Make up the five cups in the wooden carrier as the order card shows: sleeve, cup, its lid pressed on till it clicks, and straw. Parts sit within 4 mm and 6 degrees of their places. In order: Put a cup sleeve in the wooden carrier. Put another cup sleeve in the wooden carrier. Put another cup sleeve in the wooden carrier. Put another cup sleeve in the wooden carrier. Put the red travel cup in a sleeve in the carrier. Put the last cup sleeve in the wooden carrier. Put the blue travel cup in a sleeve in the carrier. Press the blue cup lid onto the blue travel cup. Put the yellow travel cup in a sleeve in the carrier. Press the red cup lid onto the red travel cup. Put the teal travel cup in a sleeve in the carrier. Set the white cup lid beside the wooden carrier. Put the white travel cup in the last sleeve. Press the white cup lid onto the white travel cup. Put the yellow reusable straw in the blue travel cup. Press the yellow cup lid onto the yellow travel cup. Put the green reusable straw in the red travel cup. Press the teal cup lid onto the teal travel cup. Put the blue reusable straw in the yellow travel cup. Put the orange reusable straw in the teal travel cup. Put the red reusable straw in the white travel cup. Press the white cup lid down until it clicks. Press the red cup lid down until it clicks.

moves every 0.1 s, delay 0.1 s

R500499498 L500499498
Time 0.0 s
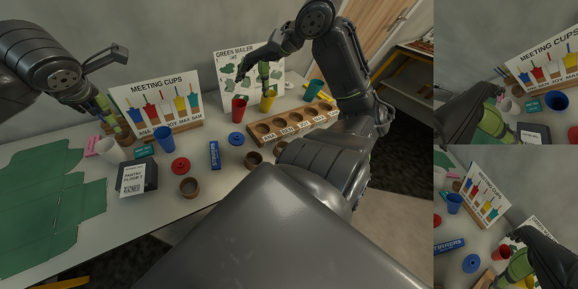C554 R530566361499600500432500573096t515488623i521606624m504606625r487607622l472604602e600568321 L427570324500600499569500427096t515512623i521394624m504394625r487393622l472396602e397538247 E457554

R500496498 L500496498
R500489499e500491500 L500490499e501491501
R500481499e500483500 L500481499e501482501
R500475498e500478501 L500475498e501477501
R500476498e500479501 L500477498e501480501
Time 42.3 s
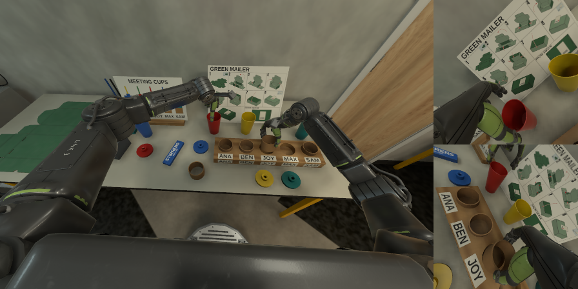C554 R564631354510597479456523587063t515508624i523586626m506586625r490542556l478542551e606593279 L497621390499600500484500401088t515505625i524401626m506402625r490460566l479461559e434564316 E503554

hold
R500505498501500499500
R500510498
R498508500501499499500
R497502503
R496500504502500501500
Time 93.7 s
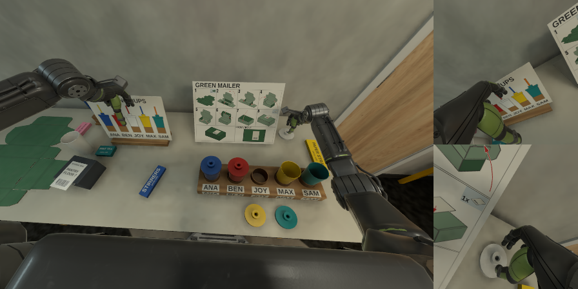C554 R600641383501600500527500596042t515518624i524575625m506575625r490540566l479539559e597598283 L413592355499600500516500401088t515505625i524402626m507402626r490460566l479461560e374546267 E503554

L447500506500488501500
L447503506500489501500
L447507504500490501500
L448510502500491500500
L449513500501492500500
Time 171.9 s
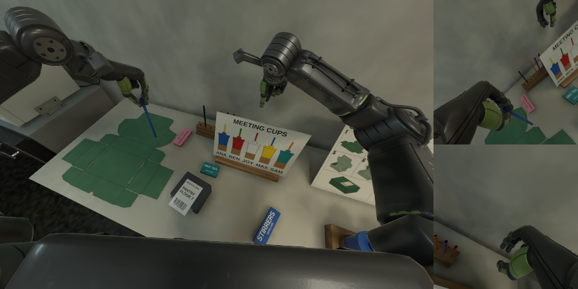C554 R541585366500600499545500589024t515527624i524566626m506567625r490540566l479539560e592559305 L443571345499600500452500412000t515463624i524448626m506447625r490458560l478460555e378544275 E503554

R454515517
R454515517
R455517516
R461517514
R468518512
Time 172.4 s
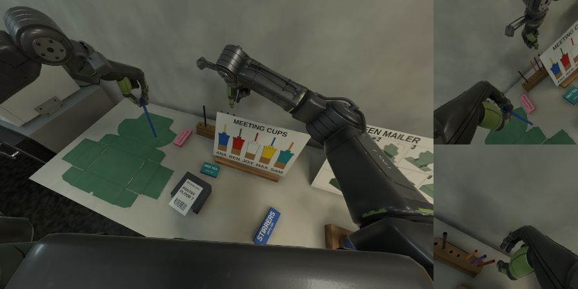C554 R516594376501600499545500589024t515527624i524566626m506567625r490540566l479539560e568562312 L443571345499600500452500412000t515463624i524448626m506447625r490458560l478460555e378544275 E503554

R478517508501501501500
R488515504e484503501
R494510502501500500500
R497506500
R499503499
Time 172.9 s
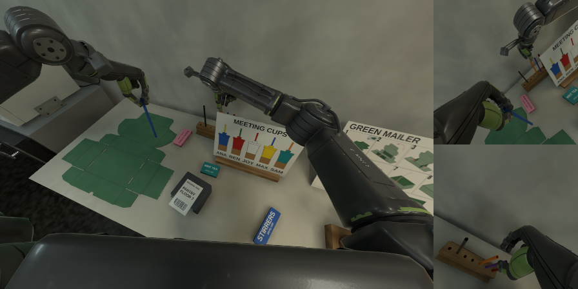C554 R509602379501600500546500589024t515527624i524566626m506567625r490540566l479539560e560564313 L443571345499600500452500412000t515463624i524448626m506447625r490458560l478460555e378544275 E503554

R500501499
hold
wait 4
R502498498
hold
hold
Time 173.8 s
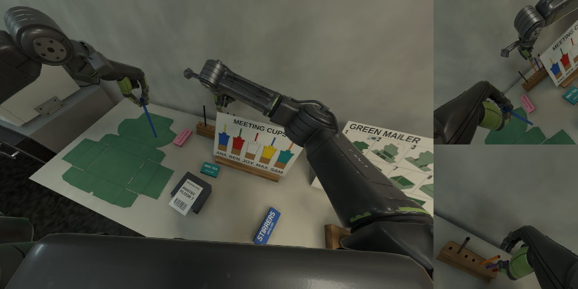C554 R509602379501600500545500589024t515527624i524566626m506567625r490540566l479539560e560564313 L443571345499600500452500412000t515463624i524448626m506447625r490458560l478460555e378544275 E503554

hold
R501510498
R500521498500500501500
R500521498
R501514498
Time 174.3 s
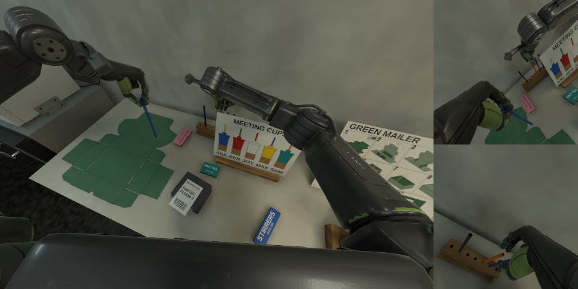C554 R508608378500600500545500589024t515527624i524566626m506567625r490540566l479539560e560567312 L443571345499600500452500412000t515463624i524448626m506447625r490458560l478460555e378544275 E503554

R501507498
hold
hold
Rt500504500i500494500m500495500
hold
Rt500504500i500494500m500495500
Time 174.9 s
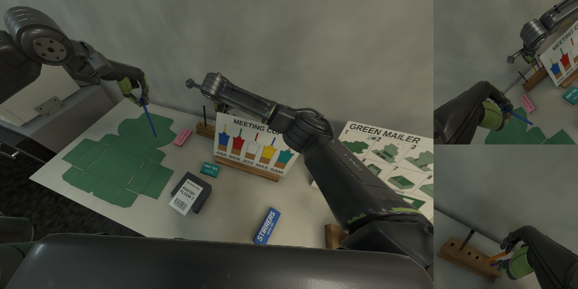C554 R508611378500600500545500589018t515530624i524562626m506563625r490540566l479539560e560569311 L443571345499600500452500412000t515463624i524448626m506447625r490458560l478460555e378544275 E503554

Rt500504500i500494500m500495500
Rt500504500i500494500m500495500
Rt500504500i500494500m500495500
Rt500504500i500494500m500495500
Rt500504500i500495499m500495500
